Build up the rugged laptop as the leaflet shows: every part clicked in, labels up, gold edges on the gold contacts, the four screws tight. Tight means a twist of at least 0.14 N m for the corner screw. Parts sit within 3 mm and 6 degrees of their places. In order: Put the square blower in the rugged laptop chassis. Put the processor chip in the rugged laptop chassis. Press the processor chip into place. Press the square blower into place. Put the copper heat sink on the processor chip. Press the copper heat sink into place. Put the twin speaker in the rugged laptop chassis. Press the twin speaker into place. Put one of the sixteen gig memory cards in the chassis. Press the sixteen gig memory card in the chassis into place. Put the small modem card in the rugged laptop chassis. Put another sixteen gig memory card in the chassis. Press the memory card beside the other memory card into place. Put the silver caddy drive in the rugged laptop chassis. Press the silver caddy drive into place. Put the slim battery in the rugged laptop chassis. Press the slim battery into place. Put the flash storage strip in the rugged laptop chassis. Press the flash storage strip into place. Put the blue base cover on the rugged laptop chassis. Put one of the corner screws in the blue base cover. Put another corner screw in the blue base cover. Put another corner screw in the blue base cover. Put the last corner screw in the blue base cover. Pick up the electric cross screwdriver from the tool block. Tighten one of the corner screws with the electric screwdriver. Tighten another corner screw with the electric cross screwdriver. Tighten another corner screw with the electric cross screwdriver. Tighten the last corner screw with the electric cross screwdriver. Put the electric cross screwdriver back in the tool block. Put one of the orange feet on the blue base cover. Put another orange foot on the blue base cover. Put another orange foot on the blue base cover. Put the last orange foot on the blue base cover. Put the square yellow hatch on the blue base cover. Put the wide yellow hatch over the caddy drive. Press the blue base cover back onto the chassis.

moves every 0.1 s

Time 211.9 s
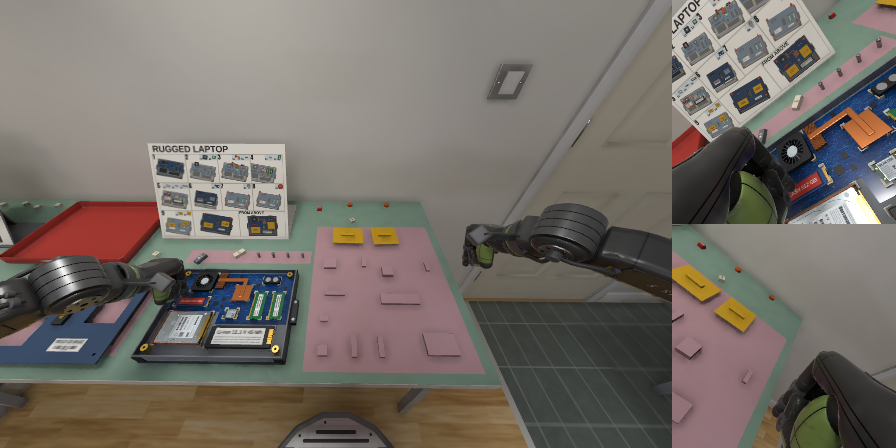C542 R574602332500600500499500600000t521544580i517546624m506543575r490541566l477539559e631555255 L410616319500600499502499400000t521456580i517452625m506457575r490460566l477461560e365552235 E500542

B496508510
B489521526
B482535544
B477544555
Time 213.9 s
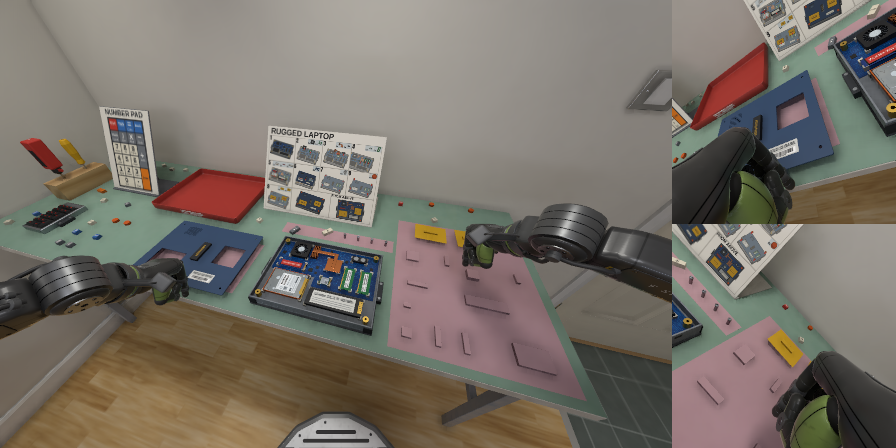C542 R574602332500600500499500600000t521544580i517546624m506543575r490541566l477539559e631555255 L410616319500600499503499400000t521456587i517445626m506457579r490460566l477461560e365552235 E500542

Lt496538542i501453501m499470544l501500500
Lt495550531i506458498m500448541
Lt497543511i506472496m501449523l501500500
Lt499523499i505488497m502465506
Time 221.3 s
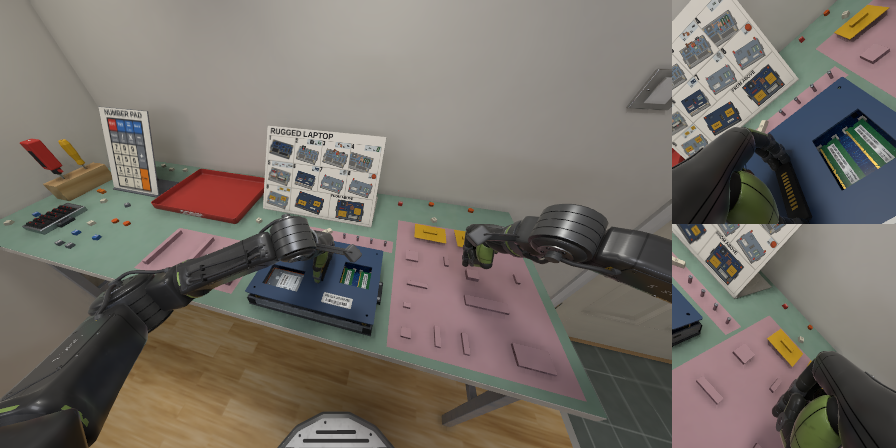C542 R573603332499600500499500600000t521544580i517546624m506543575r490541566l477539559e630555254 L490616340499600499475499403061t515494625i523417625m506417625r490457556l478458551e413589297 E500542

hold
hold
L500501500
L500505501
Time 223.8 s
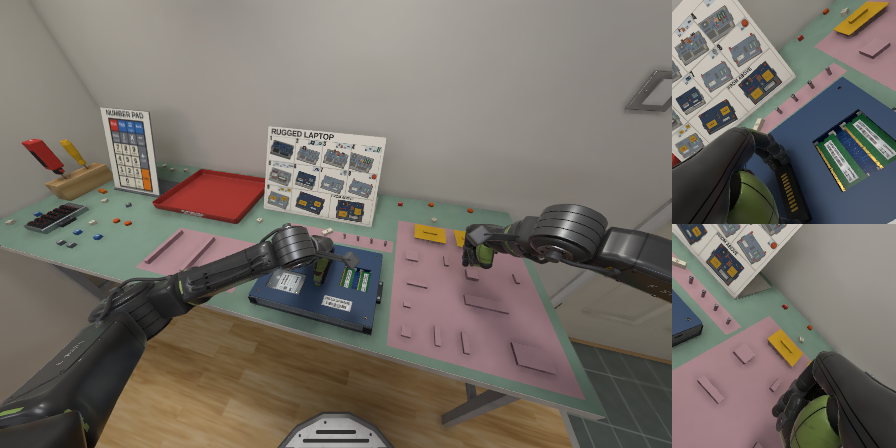C542 R574603332499600500499500600000t521544580i517546624m506543575r490541566l477539559e631555255 L491621342501600501474502403061t514495624i523418625m506418625r490457556l478458551e412592296 E500542

L498519498
Li499522496
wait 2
L499507499499500501500t502476498i500511499m500509498
L498512498t500499500i500500501m500500501
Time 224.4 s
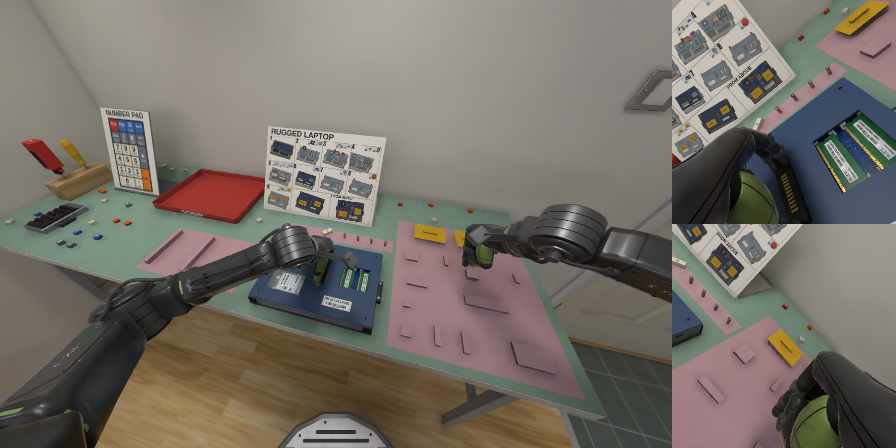C542 R574603332499600500499500600000t521544580i517546624m506543575r490541566l477539559e631555255 L491621342501600501475501403062t514496624i523419625m506419625r490457556l478458551e412593296 E500542

L498511498t500502500i500498500m500498500
L498509497t500503500i500495500m500495500
L498507497t500506500i500489500m500490500r500501502l500501501
L498504498t501505500i500488500m501489500r500504504l501502505
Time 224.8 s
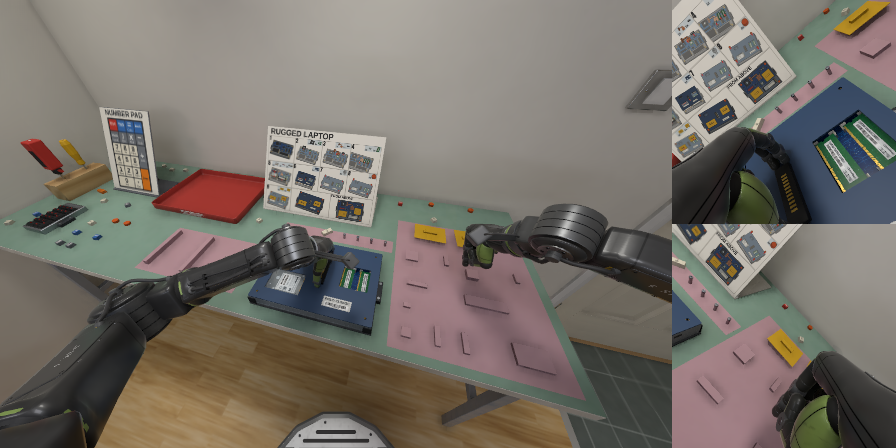C542 R574603332499600500499500600000t521544580i517546624m506543575r490541566l477539559e631555255 L491621341501600501475501403069t514500624i523417625m505415624r490457556l478459551e412593295 E500542

L498502499t501502500i501487500m501490501r500501505l500501504
L499499500t501497501i501488500m501493501r500501503l501502504
L499496500499500501500r500499504l500501504
L499492499t500497500i500502500l501501504
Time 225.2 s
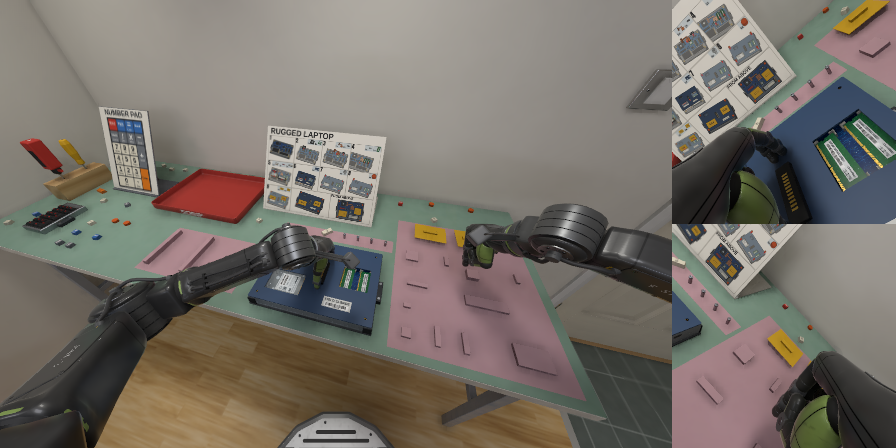C542 R574603332499600500499500600000t521544580i517546624m506543575r490541566l477539559e631555254 L490621341500600501475500403082t515500625i524402625m507404626r490459562l479461556e412592295 E500542

L499485499i500506500m500502500r500499503l500499503
L499480499m500504500r500500502l500500502
L499486499m500504500l500500501
L499495499r500501501
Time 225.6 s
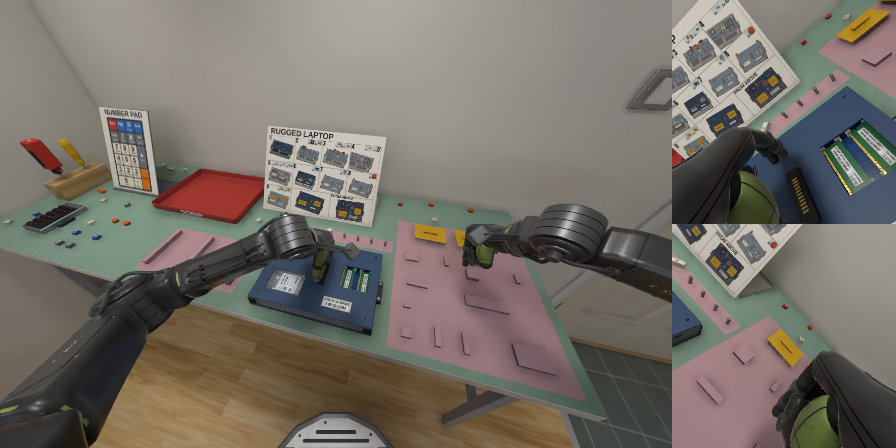C542 R574603332499600500499500600000t521544580i517546624m506543575r490541566l477539559e631555254 L490615340500600500474500403076t515498624i524408625m507407626r490459565l478461560e413590297 E500542

Lr500501501
hold
B500500499
B500498490
B499494473
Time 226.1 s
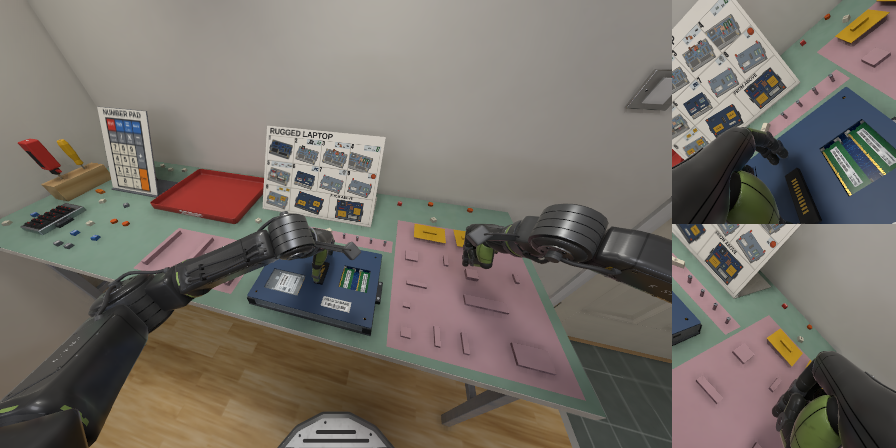C542 R574603332500600500499500600000t521544580i517546624m506543575r490541566l477539559e631555254 L490615340500600500474500403075t515498624i524408625m507408626r490460566l478461560e413590297 E500542

B497489456
B497486444
B497486440
B497487443
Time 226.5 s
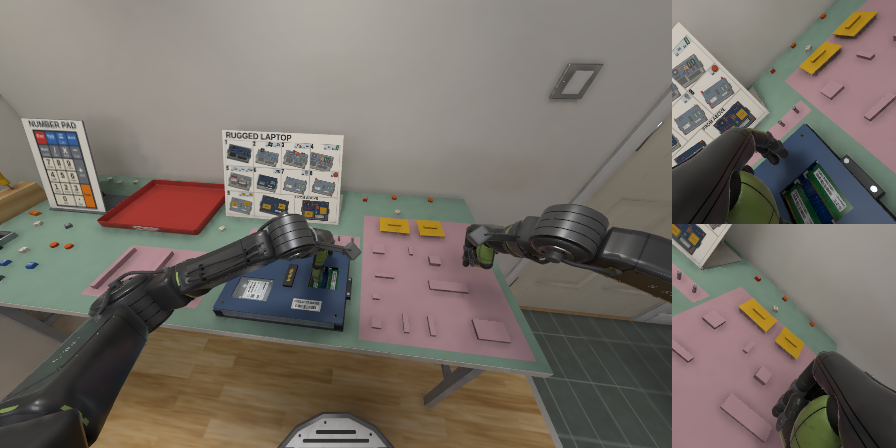C542 R574603332499600500499500600000t521544580i517546624m506543575r490541566l477539559e630555254 L490614340500600500474500403075t515498624i524408625m507408626r490460566l478461560e413590297 E500542

B497489454
B498492469
hold
hold
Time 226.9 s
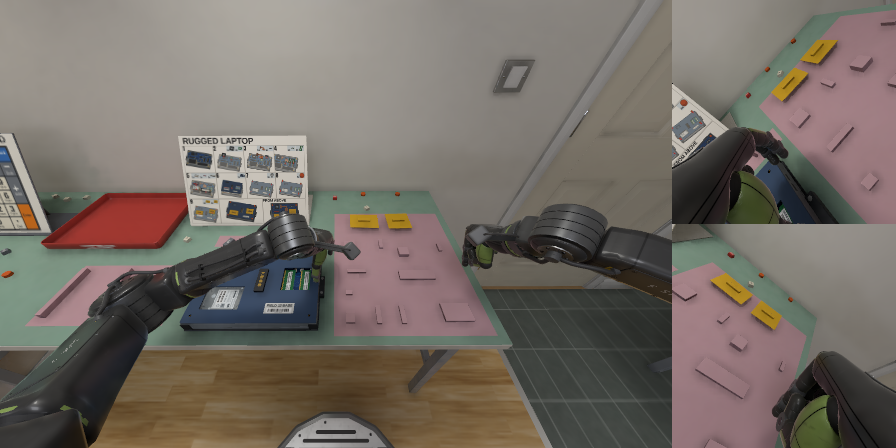C542 R573603332499600500499500600000t521544580i517546624m506543575r490541566l477539559e630555255 L490614341499600500474500403075t515498624i524408625m507408626r490460566l478461560e412590297 E500542

hold
hold
hold
hold
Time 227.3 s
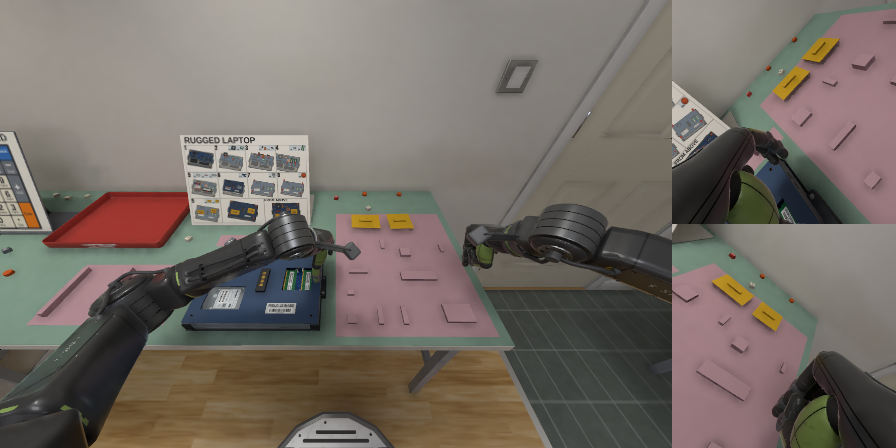C542 R574603332500600500499500600000t521544580i517546624m506543575r490541566l477539559e631555254 L490615340500600500474500403075t515498624i524408625m507408626r490460566l478461560e413590297 E500542

R499499499 L499499499i499499500m500502500
Lt500504501i497495501m499516495
Lt500509500i494491500m498539478
Lt500511499i493489499m499542461
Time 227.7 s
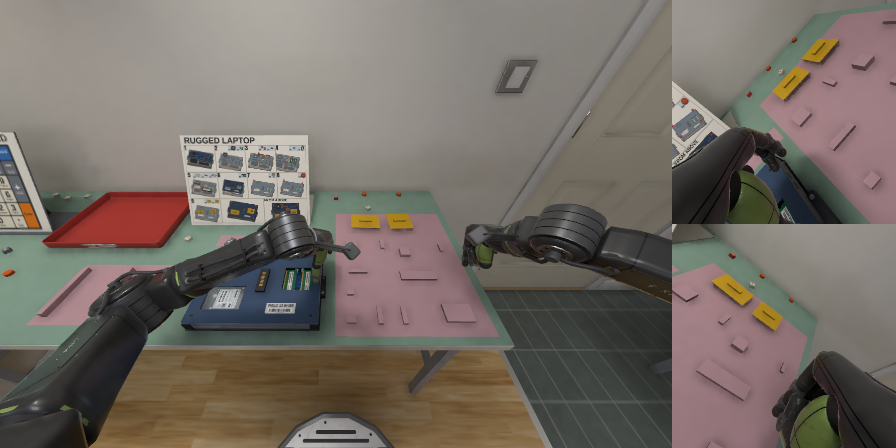C542 R573603332499600500499500600000t521544580i517546624m506543575r490541566l477539559e631555255 L490615341500600500474500403073t515503625i520402626m505428618r490460566l478461560e413590297 E500542

Lt501509498i495492498m501529460
hold
hold
Lt500501500m501500494
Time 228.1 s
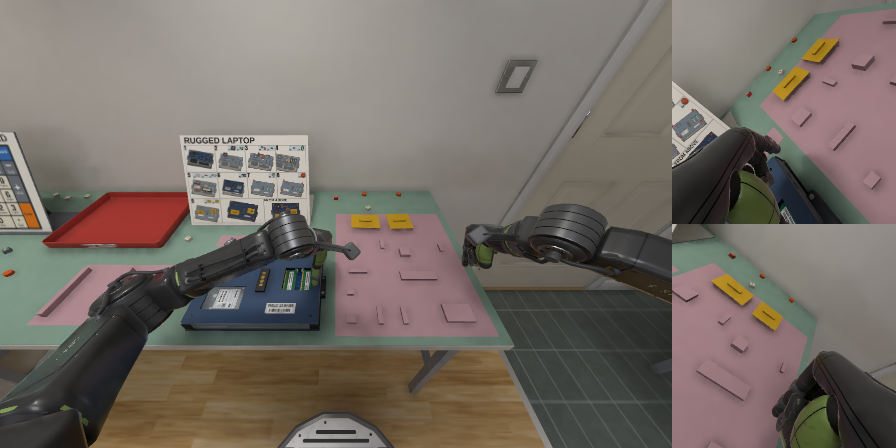C542 R573603332499600500499500600000t521544580i517546624m506543575r490541566l477539559e631555255 L490615341500600500474500403071t515512623i516394624m506457579r490460566l478461560e413590297 E500542

Lt500498500i500501500
L499500513500498500500t500485501i500512502
L499501534500494500500t500484499m500500499
L499502548500491500500t499486495i499515495
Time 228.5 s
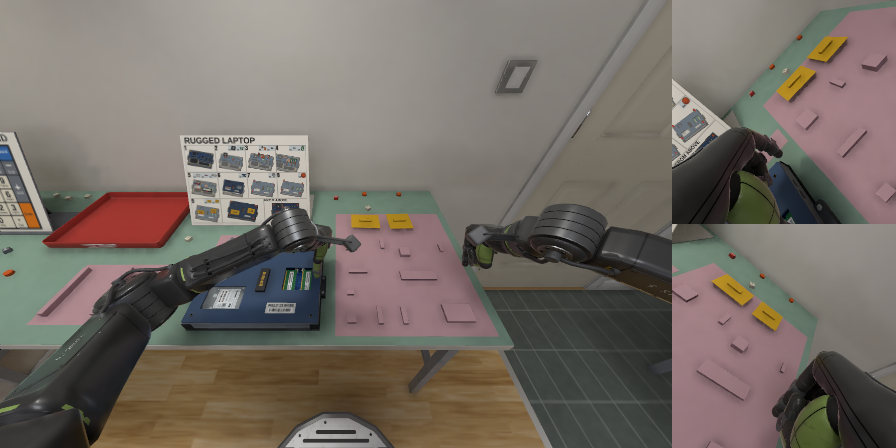C542 R573603332499600500499500600000t521544580i517546624m506543575r490541566l477539559e631555255 L490615348499600500478500402054t516500624i516404626m507456575r490460566l478461560e415589298 E500542

L499502551500491500500t500488488i500512491
L498502550501491500500t501489485i501513483
L498501550501491499500t501488488i501511487
L498509544501491499500t501487493i501510492e523491510
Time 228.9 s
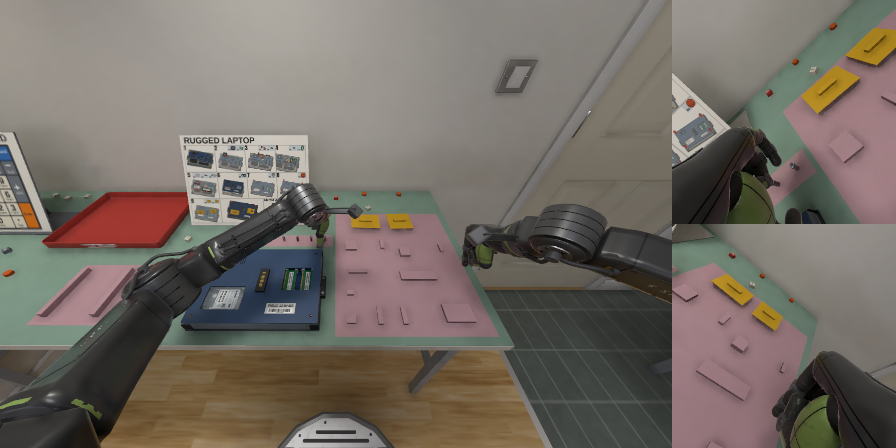C542 R573603332499600500499500600000t521544580i517546624m506543575r490541566l477539559e631555254 L490616370500600499492499400030t516484609i516422610m506456574r490460566l478461560e425586303 E500542

L498519533501492500500i501510498
L498519519502494500500t501492500i501507500
L499510506t500497499i501505498m500500498r500500499l501500499
Lt500501500i501505500m499500500r500500501l501500500
